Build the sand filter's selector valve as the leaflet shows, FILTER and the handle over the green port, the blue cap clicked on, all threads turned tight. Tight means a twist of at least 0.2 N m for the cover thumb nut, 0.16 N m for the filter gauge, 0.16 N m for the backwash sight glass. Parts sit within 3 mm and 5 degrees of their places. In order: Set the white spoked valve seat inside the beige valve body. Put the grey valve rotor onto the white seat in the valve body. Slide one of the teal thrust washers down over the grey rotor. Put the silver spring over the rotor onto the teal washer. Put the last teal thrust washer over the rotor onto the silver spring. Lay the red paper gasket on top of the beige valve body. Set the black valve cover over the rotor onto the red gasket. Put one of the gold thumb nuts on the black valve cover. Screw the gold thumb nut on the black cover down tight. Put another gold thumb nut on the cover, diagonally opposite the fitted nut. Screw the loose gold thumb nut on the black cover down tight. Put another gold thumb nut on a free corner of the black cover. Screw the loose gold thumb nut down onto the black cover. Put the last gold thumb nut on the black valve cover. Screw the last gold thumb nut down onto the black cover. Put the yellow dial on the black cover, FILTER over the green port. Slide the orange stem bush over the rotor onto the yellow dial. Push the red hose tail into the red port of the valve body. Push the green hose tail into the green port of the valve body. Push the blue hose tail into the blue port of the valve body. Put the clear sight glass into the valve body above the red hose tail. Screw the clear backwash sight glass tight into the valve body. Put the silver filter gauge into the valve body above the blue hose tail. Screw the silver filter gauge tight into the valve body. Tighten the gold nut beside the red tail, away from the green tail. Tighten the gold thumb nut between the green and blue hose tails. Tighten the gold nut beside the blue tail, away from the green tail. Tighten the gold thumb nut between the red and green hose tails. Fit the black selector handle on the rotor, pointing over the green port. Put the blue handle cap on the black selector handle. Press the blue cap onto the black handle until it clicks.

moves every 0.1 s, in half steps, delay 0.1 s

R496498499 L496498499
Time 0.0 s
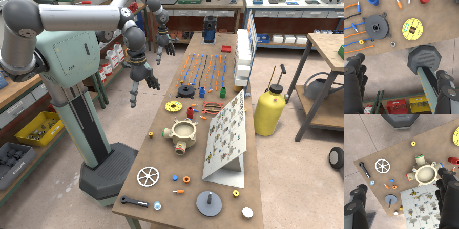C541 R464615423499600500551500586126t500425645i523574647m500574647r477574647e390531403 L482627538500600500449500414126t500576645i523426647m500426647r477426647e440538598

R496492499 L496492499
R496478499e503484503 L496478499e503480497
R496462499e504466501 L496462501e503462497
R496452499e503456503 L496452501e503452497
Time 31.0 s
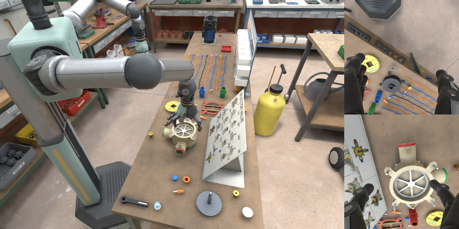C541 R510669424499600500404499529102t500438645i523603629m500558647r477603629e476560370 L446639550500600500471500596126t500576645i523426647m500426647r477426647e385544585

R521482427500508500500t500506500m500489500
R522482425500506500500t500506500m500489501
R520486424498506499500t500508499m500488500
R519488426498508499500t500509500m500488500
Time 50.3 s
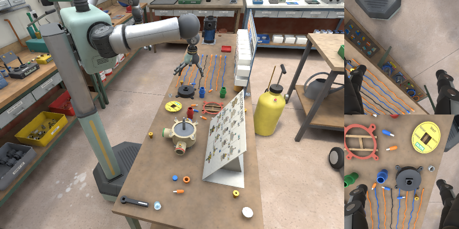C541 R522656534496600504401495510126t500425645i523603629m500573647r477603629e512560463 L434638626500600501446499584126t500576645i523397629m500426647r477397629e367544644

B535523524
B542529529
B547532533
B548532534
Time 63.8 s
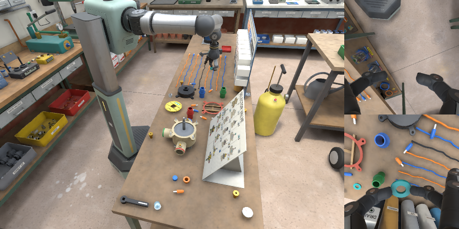C541 R563663565501600501475499597028t500475629i523589640m500521630r477585641e534570500 L421639692500600500428500569047t500534629i523397629m500469630r477397629e352544692

R528468567501454496500e517474570
R523472564501456496500e513476569
R519476554501464496500e508470558
R517482539501472496500e504478547
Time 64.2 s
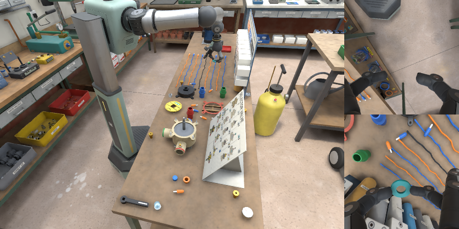C541 R569657581503600503443499582028t500475629i523589640m500521630r477585641e538564514 L421639692500600500428500569047t500534629i523397629m500469630r477397629e351544692

R513484530501478498500
R509488523501484498500
R503492511501490498500
R499498502
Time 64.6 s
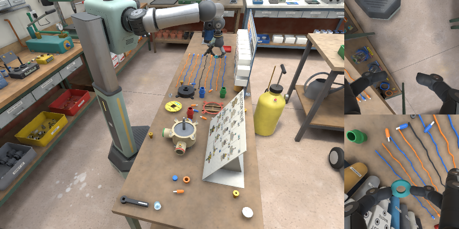C541 R572654588504600504429500571028t500475629i523589640m500521630r477585641e538560522 L421639692500600500428500569047t500534629i523397629m500469630r477397629e351544692

hold
hold
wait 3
R499500498
hold
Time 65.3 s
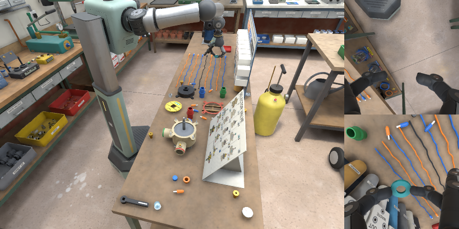C541 R572654589504600504428500570028t500475629i523589640m500521630r477585641e538560522 L421639692500600500428500569047t500534629i523397629m500469630r477397629e351544692

hold
hold
B500500498
B500501491
B500503481
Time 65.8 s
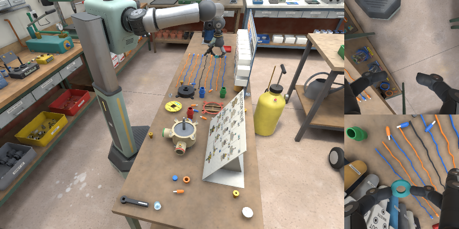C541 R573654588504600504429500570028t500475629i523589640m500521630r477585641e538560522 L422639692500600500428500570047t500534629i523397629m500469630r477397629e352544692

B500504471
B500505462
B500506454
B499507446
